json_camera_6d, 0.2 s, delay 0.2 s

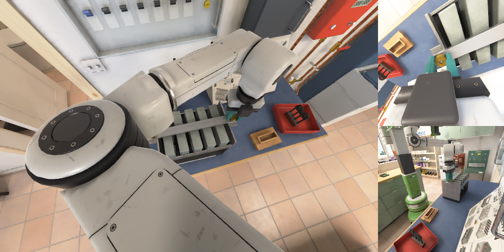R 164 -37 468, 0 40 92, -100 -6 2, 27. Camera 649, 0 -41 -91
{"arm": {"position": [0.164, -0.037, 0.468], "rotation": [-0.062, 0.914, -0.402, -0.998, -0.058, 0.023], "gripper": 0.027}}

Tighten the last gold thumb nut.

{"arm": {"position": [0.164, -0.036, 0.468], "rotation": [-0.200, 0.893, -0.403, -0.980, -0.187, 0.073], "gripper": 0.010}}
